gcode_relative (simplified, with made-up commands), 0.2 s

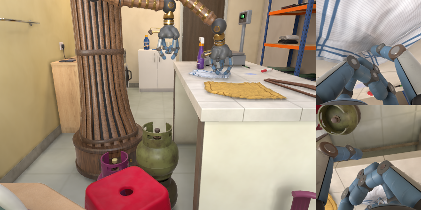R 522 280 944, 0 0 -100, -17 99 0, 42, tips 0 -29 175, -26 0 110, 0 32 179, 16 0 142. L 667 572 852, -18 33 -93, -83 -56 -3, 24, tips 0 20 181, -26 0 110, 0 -23 180, 17 0 142. Camera 1688 -356 1072, -86 41 -31, 44 90 0

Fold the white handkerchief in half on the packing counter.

T1 G91 G1 X0.0 Y0.0 Z0.0 A0.0 B0.0 C0.0 S41.8
T2 G91 G1 X0.0 Y0.0 Z0.0 A0.0 B0.0 C0.0 S4.1
T2 M100 (thumb) 0.0 -14.3 -7.3
T2 M100 (middle) 0.0 4.0 -0.2
